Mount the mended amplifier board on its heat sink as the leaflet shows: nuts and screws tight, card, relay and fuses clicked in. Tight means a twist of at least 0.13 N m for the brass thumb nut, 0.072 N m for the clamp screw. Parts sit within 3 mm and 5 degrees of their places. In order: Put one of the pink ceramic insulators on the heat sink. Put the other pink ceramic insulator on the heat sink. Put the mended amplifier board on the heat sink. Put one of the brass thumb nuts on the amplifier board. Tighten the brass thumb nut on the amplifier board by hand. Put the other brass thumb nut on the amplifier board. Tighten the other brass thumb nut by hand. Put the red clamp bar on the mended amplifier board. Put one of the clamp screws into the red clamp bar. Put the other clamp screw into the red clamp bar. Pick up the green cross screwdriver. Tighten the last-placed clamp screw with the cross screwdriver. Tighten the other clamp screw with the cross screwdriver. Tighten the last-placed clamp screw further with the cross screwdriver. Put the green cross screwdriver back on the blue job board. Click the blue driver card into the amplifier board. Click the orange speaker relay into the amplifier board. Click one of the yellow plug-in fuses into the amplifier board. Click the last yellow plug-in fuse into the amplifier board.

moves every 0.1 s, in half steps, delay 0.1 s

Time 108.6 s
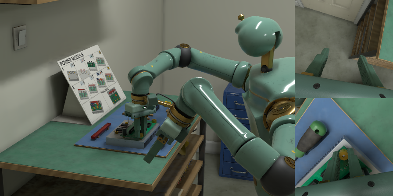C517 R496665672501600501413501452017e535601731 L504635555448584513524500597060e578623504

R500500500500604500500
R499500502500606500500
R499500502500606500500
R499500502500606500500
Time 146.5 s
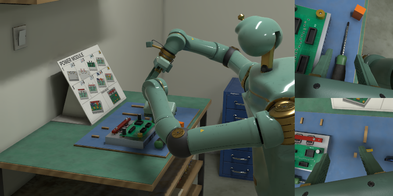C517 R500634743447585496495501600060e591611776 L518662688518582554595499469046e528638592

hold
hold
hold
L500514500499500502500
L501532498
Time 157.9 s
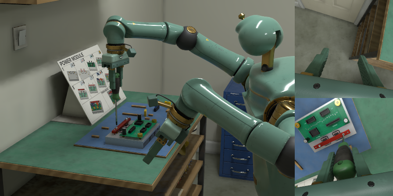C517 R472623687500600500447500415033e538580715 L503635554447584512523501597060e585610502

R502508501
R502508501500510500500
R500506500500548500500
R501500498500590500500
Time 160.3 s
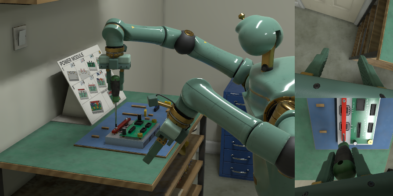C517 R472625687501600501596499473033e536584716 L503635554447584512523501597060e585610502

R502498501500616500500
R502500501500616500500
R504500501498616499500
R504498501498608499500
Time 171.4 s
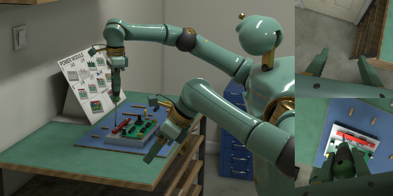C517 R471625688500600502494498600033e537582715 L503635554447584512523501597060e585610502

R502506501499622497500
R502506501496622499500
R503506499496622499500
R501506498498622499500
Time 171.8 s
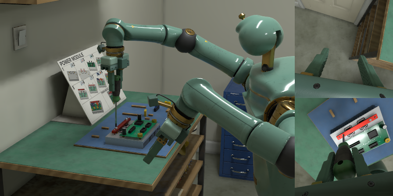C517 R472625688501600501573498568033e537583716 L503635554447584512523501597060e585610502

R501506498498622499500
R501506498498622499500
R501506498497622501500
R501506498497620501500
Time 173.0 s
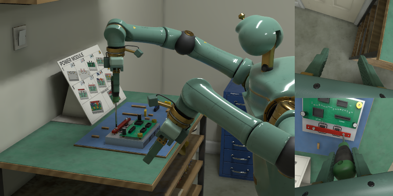C517 R472625688499600500512500401033e536585719 L503635554447584512523501597060e585610502

R502492501500492500500
R502484501500478500500
R502482501500440500500
R502490501499402502500
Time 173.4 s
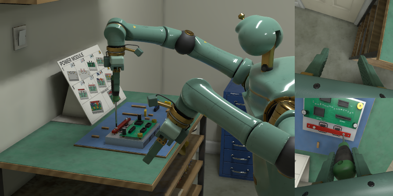C517 R472624688500600499525499403033e537584718 L503635554447584512523501597060e585610502

R500496500499386502500
R498500499502382501500
R498500499502382501500
R500498500500380500500
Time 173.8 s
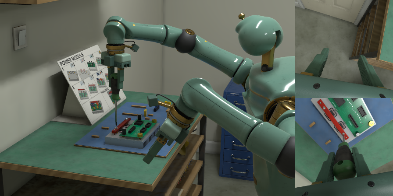C517 R472623688501600499589499454033e537583716 L503635554447584512523501597060e585610502

R501498503499382502500
R500498500499382502500
R500500500500380500500
R500500500500380500500
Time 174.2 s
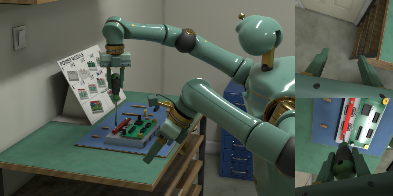C517 R472623688502600499587498549033e537582714 L503635554447584512523501597060e585610502

R502500501500382500500
R503498499499380502500
R503498499499378502500
R501498498502380501500
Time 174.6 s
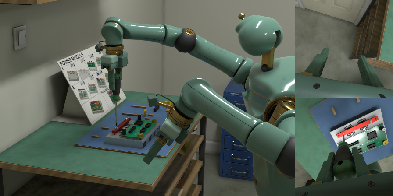C517 R472624688502600501529499596033e537582714 L503635554447584512523501597060e585610502

R501500498500382500500
R501500496500380500500
R503498499499380502500
R503498499499380502500
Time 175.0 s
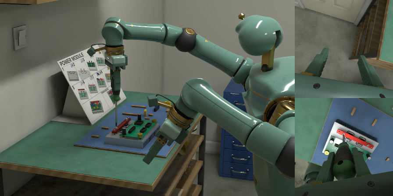C517 R472624687501600502436499577033e537581714 L503635554447584512523501597060e585610502

R503498499500380500500
R503500499500382500500
R504500499500382500500
R504500501500390500500
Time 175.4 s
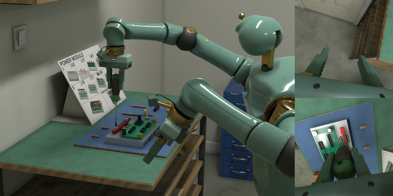C517 R472624687499600502401499510033e538580715 L503635554447584512523501597060e585610502

R502506501500432500500
R503512499
hold
R502506501
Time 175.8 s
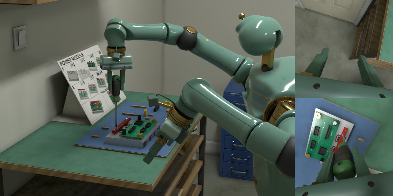C517 R472625687498600502405499469033e538580716 L503635554447584512523501597060e585610502

hold
hold
R500504500500506500500
R500504500500520500500
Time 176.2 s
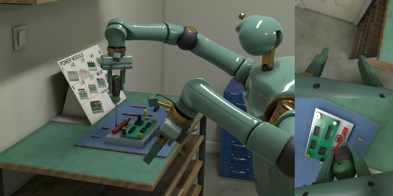C517 R472625687498600502404499471033e538580717 L503635554447584512523501597060e585610502

R500504500501558498500
R500504500501596498500
R500504500500616500500
R500504500498622499500
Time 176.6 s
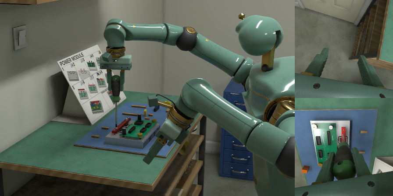C517 R472625687500600503408499539033e538581715 L503635554447584512523501597060e585610502

R499504502498624499500
R499502502498622499500
R499502502498620499500
R499502502498620499500
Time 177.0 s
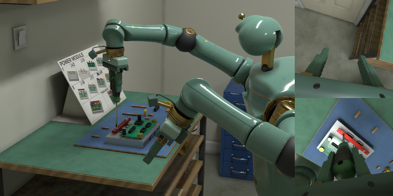C517 R472625688502600502463499593033e537582714 L503635554447584512523501597060e585610502

R499502502500620500500
R499502502500622500500
R501502503500620500500
R501502503500620500500
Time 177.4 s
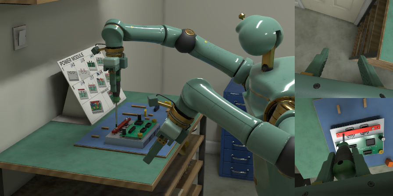C517 R472626688502600501548498588033e536583715 L503635554447584512523501597060e585610502

R500502500500620500500
R500500500500620500500
R500500500500620500500
R502500501500618500500
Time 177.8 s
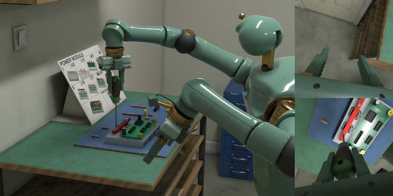C517 R472626688502600499598498519033e536584716 L503635554447584512523501597060e585610502

R503500499500620500500
R503500499500620500500
R502500501500618500500
R502500501500618500500
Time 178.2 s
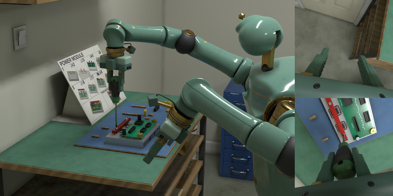C517 R472626688500600499569499428033e537584718 L503635554447584512523501597060e585610502

R502500501500620500500
R502500501500612500500
R502500501500572500500
hold
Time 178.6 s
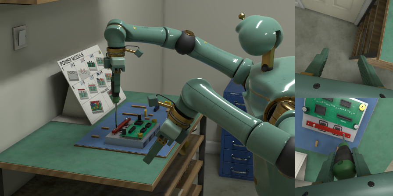C517 R472626688499600500512500401033e537585719 L503635554447584512523501597060e585610502

hold
R502500501500500500500
hold
hold
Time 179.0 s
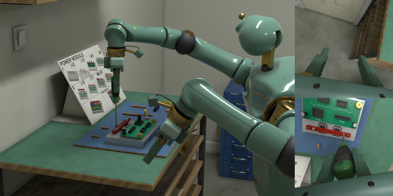C517 R472626688499600500512500401033e537585720 L503635554447584512523501597060e585610502

R502498501500488500500
R502496501500478500500
R502484501500484500500
R502470501500492500500
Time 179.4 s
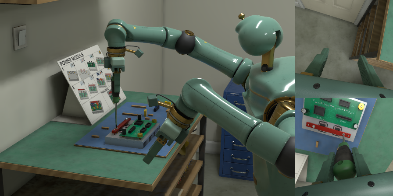C517 R472625688499600499522499402033e537584719 L503635554447584512523501597060e585610502

R503468503500486500500
R503476505500472500500
R504486508500452500500
R504492512499432502500
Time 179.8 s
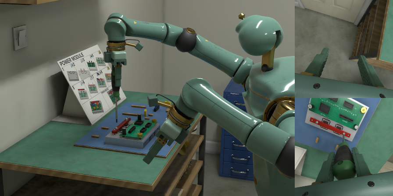C517 R472620689500600499542499409033e538582717 L503635554447584512523501597060e585610502

R505496516499412502500
R504496518502400501500
R505496516502394501500
R505494516500392500500
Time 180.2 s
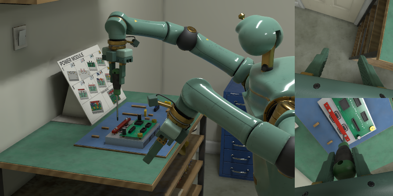C517 R473619692500600499591499458033e539581719 L503635554447584512523501597060e585610502

R506494519500392500500
R506496519500392500500
R507498517500392500500
R507496517500392500500
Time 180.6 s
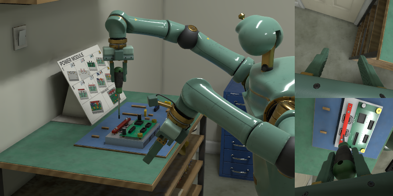C517 R474619696502600499594498535033e540580721 L503635554447584512523501597060e585610502

R507496517499392502500
R507496517499392502500
R507498517500392500500
R507498517500392500500
